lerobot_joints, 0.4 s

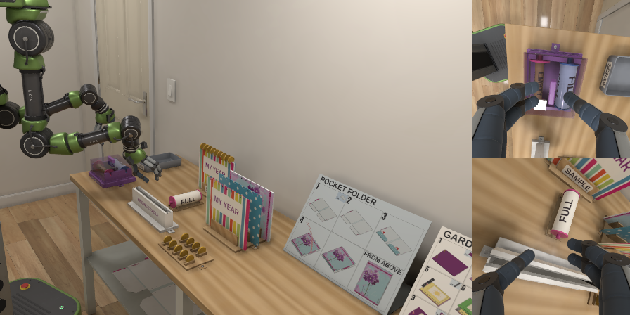R joints 53 -8 115 21 -108 27, 355 -507 136, 38 -41 -83, 8 -88 47, 45, tips 0 -32 146, 12 30 147, -12 30 147. L joints -44 14 97 -15 -74 -158, 480 -123 182, -1 0 -100, 94 -35 -1, 34, tips 0 26 146, 12 -25 147, -12 -25 147. Torso joints 729. Base. Camera -878 -1596 825, 82 46 -34, 51 -86 5
{"right_j1.pos": 52.7, "right_j2.pos": -8.4, "right_j3.pos": 114.9, "right_j4.pos": 21.1, "right_j5.pos": -108.5, "right_j6.pos": 27.2, "right_grip.pos": 36, "right_thumb_x.pos": 0.0, "right_thumb_y.pos": -31.9, "right_thumb_z.pos": 145.5, "right_index_x.pos": 11.5, "right_index_y.pos": 30.5, "right_index_z.pos": 146.7, "right_middle_x.pos": -11.5, "right_middle_y.pos": 30.5, "right_middle_z.pos": 146.7, "left_j1.pos": -43.6, "left_j2.pos": 14.3, "left_j3.pos": 97.0, "left_j4.pos": -14.9, "left_j5.pos": -74.4, "left_j6.pos": -157.8, "left_grip.pos": 27, "left_thumb_x.pos": 0.0, "left_thumb_y.pos": 26.0, "left_thumb_z.pos": 145.7, "left_index_x.pos": 11.5, "left_index_y.pos": -24.8, "left_index_z.pos": 146.7, "left_middle_x.pos": -11.5, "left_middle_y.pos": -24.8, "left_middle_z.pos": 146.7, "t1.pos": 729.3, "forward.pos": 0.0, "left.pos": 0.0, "turn_left.pos": 0.0}

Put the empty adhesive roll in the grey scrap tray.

{"right_j1.pos": 52.7, "right_j2.pos": -8.4, "right_j3.pos": 114.8, "right_j4.pos": 21.1, "right_j5.pos": -108.4, "right_j6.pos": 27.2, "right_grip.pos": 36, "right_thumb_x.pos": 0.0, "right_thumb_y.pos": -32.2, "right_thumb_z.pos": 145.6, "right_index_x.pos": 11.5, "right_index_y.pos": 30.8, "right_index_z.pos": 146.8, "right_middle_x.pos": -11.5, "right_middle_y.pos": 30.8, "right_middle_z.pos": 146.8, "left_j1.pos": -46.5, "left_j2.pos": 15.3, "left_j3.pos": 91.2, "left_j4.pos": -17.1, "left_j5.pos": -69.8, "left_j6.pos": -154.0, "left_grip.pos": 22, "left_thumb_x.pos": 0.0, "left_thumb_y.pos": 21.0, "left_thumb_z.pos": 144.7, "left_index_x.pos": 11.5, "left_index_y.pos": -21.7, "left_index_z.pos": 145.7, "left_middle_x.pos": -11.5, "left_middle_y.pos": -21.7, "left_middle_z.pos": 145.7, "t1.pos": 729.3, "forward.pos": 0.0, "left.pos": 0.1, "turn_left.pos": 0.0}
